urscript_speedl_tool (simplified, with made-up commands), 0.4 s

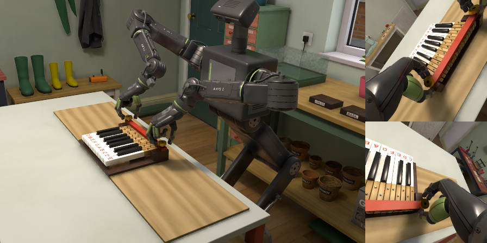R -194 590 1411, -1 100 0, -100 -1 -8, 34, tips 16 22 124, 23 72 125, 6 71 125, -10 41 66, -21 39 60. L -49 588 1188, 0 100 0, 100 0 8, 34, tips 15 -22 124, 24 -71 125, 6 -71 125, -10 -40 66, -21 -39 60. Base. Camera 675, 1 40 92, 100 -4 0

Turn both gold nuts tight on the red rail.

right: speedl(in_tool([-0.001, 0.000, 0.000, 0.00, 0.01, -1.76]), a=5)
right: rq_move(163)
right: set_thumb([0.000, 0.000, 0.000])
right: set_index([0.000, 0.000, 0.000])
right: set_middle([0.000, 0.000, 0.000])
right: set_ring([0.000, 0.000, 0.000])
right: set_little([0.000, 0.000, 0.000])
left: speedl(in_tool([0.003, -0.001, -0.001, 0.00, 0.00, -1.76]), a=5)
left: rq_move(164)
left: set_thumb([0.000, 0.000, 0.000])
left: set_index([0.000, 0.000, 0.000])
left: set_middle([0.000, 0.000, 0.000])
left: set_ring([0.000, 0.000, 0.000])
left: set_little([0.000, 0.000, 0.000])
set_base([0.000, 0.000, 0.000])
